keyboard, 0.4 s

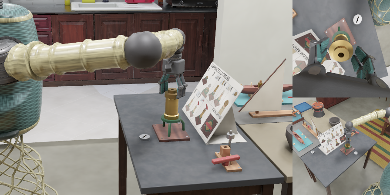R 123 596 1715, -1 100 0, -79 0 61, 77. Camera 791, 1 34 94, 100 -2 0

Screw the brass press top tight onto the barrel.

> f1 e4 x25
